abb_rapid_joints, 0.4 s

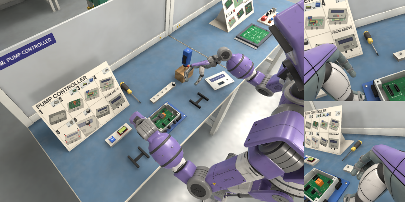R joints 30 27 0 110 63 -72 23, 483 -148 162, -6 70 -71, 100 9 0, 40, tips 15 19 124, 21 74 125, 4 74 125, -12 75 122. L joints 44 25 -8 93 45 -72 9, 565 193 113, 0 -36 -93, -99 13 -4, 21, tips 15 -22 125, 15 -71 125, 7 -44 74, -10 -40 67. Torso joints 477. Base. Camera 214 596 1006, 35 -48 -80, -82 -57 -2
T_ROB_R: MoveAbsJ [30.4,27.1,0.4,109.7,63.1,-72.1,23.3], vmax, fine, tool0;
T_ROB_R: g_MoveTo 40.0;
T_ROB_R: Set_thumb [15.3,19.2,124.0];
T_ROB_R: Set_index [21.1,74.3,125.0];
T_ROB_R: Set_middle [3.9,74.0,125.0];
T_ROB_R: Set_ring [-12.2,74.9,121.7];
T_ROB_L: MoveAbsJ [44.2,24.9,-8.0,92.6,44.8,-71.6,9.1], vmax, fine, tool0;
T_ROB_L: g_MoveTo 20.5;
T_ROB_L: Set_thumb [14.6,-22.2,124.6];
T_ROB_L: Set_index [14.8,-71.5,125.1];
T_ROB_L: Set_middle [6.6,-44.0,73.9];
T_ROB_L: Set_ring [-10.1,-40.1,66.6];
Set_torso [476.6];
Set_base [0.0,0.0,0.0];

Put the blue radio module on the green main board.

T_ROB_R: g_MoveTo 40.4;
T_ROB_R: Set_thumb [15.4,18.8,124.1];
T_ROB_R: Set_index [21.1,74.5,125.1];
T_ROB_R: Set_middle [3.9,74.2,125.0];
T_ROB_R: Set_ring [-12.2,74.7,121.7];
T_ROB_L: MoveAbsJ [37.0,18.6,0.8,96.8,25.3,-64.5,30.6], vmax, fine, tool0;
T_ROB_L: g_MoveTo 20.8;
T_ROB_L: Set_thumb [14.3,-22.3,124.6];
T_ROB_L: Set_index [14.7,-71.6,125.1];
T_ROB_L: Set_ring [-10.1,-40.1,66.8];
Set_base [0.1,-0.2,0.0];
